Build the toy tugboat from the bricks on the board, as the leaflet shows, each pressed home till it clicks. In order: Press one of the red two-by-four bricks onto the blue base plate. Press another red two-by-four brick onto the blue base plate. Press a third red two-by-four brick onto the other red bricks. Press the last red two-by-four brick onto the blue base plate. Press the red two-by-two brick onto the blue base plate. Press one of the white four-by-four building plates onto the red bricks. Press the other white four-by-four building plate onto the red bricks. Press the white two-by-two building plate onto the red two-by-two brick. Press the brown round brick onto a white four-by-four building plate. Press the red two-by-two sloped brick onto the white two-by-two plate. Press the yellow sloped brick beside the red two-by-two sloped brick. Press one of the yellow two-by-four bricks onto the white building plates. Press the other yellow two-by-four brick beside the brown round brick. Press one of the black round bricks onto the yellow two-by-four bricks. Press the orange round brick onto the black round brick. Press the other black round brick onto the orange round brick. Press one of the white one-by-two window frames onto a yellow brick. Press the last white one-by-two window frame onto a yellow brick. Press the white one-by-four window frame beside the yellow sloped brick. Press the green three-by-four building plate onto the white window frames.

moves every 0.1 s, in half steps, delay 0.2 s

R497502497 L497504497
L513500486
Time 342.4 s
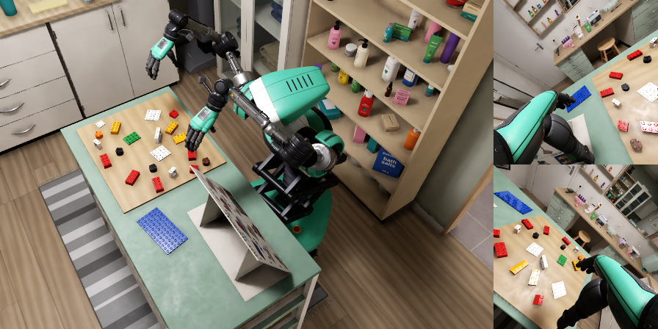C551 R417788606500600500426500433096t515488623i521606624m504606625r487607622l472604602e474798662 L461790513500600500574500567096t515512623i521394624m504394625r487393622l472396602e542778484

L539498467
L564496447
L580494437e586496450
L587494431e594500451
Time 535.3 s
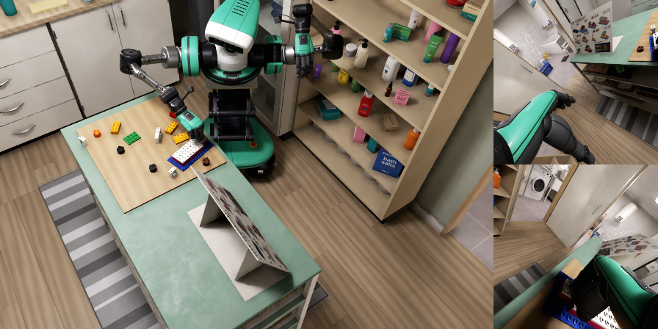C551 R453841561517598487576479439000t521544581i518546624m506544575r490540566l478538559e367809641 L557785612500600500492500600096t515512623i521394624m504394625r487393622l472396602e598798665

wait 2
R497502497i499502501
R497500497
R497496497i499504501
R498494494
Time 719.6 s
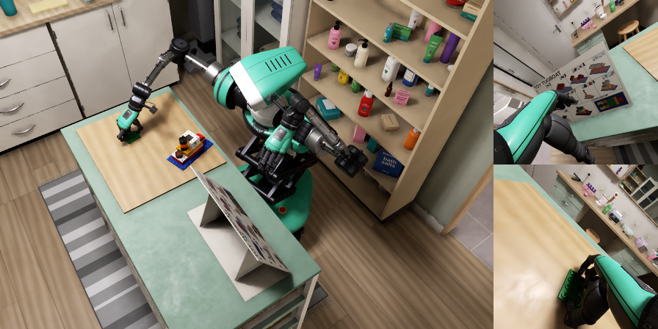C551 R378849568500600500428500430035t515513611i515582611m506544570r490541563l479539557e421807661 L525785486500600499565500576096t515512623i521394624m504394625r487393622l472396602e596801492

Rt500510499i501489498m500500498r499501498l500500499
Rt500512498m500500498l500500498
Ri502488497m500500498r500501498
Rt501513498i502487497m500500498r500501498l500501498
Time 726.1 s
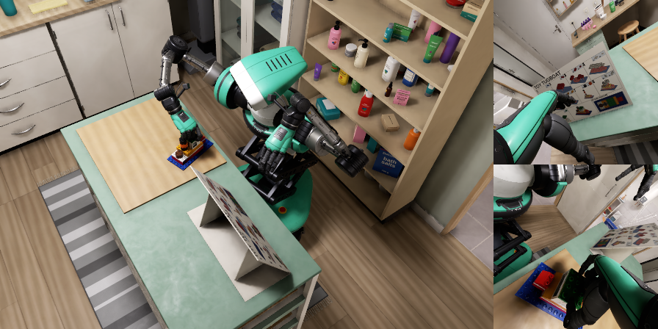C551 R445829551498600502579503439037t515511609i515582609m506545565r490542558l478541553e419791641 L526785486500600499565501576096t515512623i521394624m504394625r487393622l472396602e596801492

R497492497500500500500t499497503i500503504
R499468498t499497504i499503504
R499444498t500496507i500505508m500499503r500499502l500500501
R504430501t500496508i500504508m500499505r500500503
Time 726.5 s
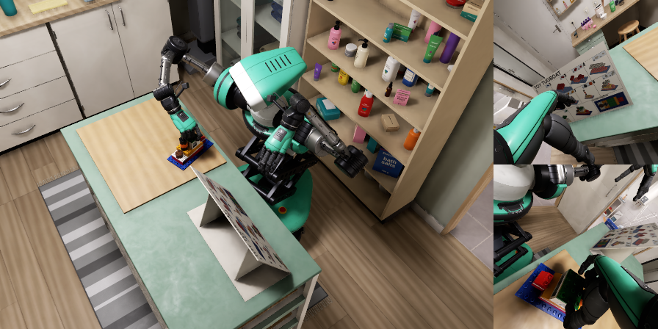C551 R445827551498600503579503439041t515509612i515584613m506545565r490542558l478541553e419791640 L525785486500600499565500576096t515512623i521394624m504394625r487393622l472396602e596801492

R510426506t500498506m500499507r500498506l501497503
R528434517t500500503m500500506l501498504
R546448531i500499501
R558460538t500501500m500500502r500500502l500500502
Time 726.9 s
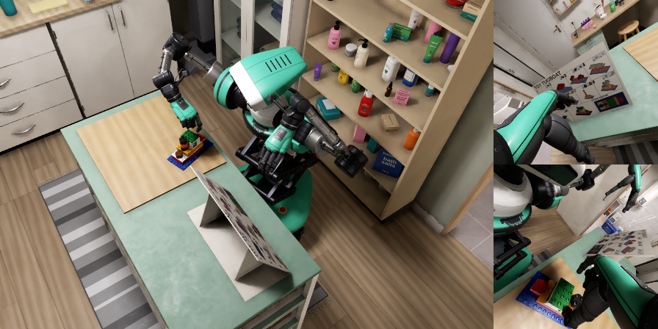C551 R447811552498600502579503439047t515504620i515589621m506543571r490541562l479539555e422786639 L525785486500600499565500576096t515512623i521394624m504394625r487393622l472396602e596800492

R559466540m500500501r500500502l500500502
R551474534
R537482523
R520492511l500500501
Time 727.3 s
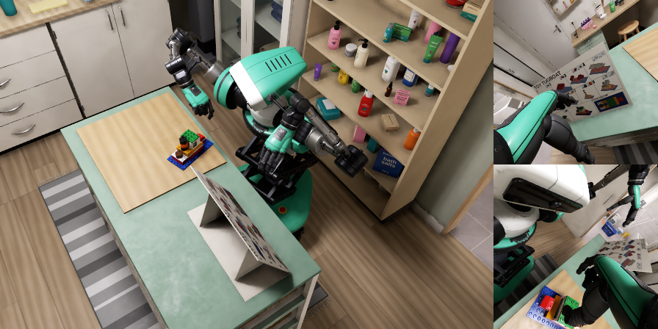C551 R459802561498600502579503439045t515506621i515588622m506544574r490540566l479539558e425784644 L525785486500600499565500576096t515512623i521394624m504394625r487393622l472396602e596800492

hold
hold
hold
hold
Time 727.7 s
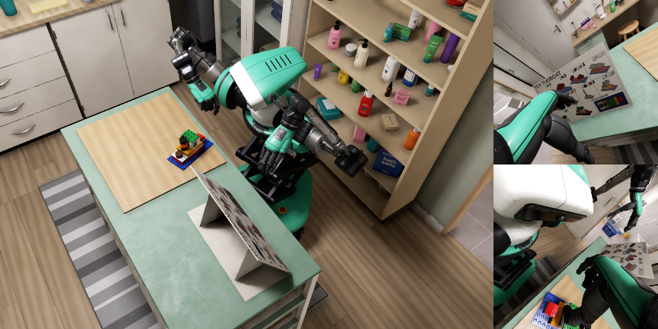C551 R463800564498600502579503439045t515506621i515588622m506544574r490540566l479539559e427783647 L525785486500600499565500576096t515512623i521394624m504394625r487393622l472396602e596801492

hold
R498500494
hold
hold
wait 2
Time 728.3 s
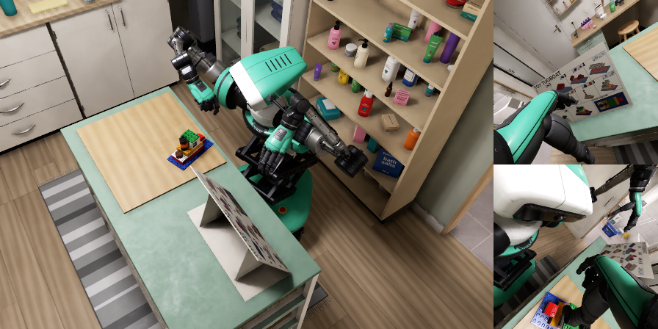C551 R463800563498600503579503439045t515506621i515588622m506544574r490540566l479539559e427783646 L525785486500600499565500576096t515512623i521394624m504394625r487393622l472396602e596801492

hold
hold
hold
hold
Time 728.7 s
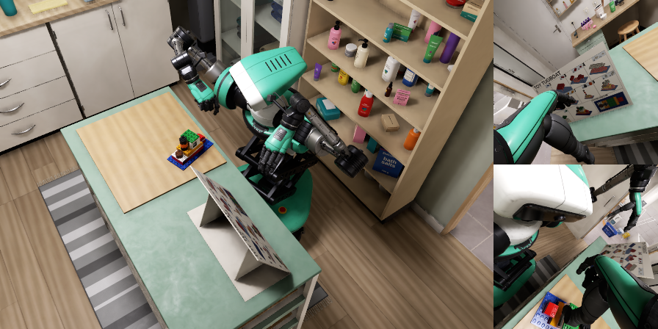C551 R463800563498600503579503439045t515506621i515588622m506544574r490540566l479539559e427783646 L525785486500600499565500576096t515512623i521394624m504394625r487393622l472396602e596801492

hold
hold
hold
hold
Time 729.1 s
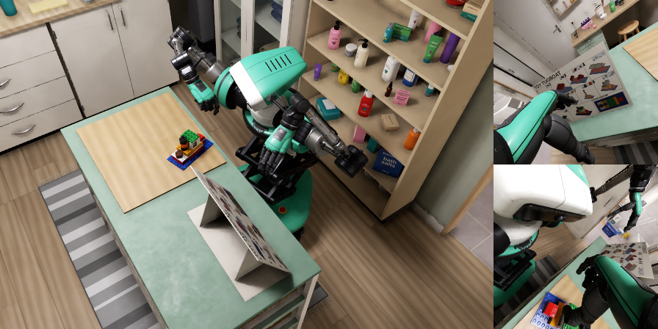C551 R463800563498600503579503439045t515506621i515588622m506544574r490540566l479539559e427783646 L525785486500600499565500576096t515512623i521394624m504394625r487393622l472396602e596801492

done
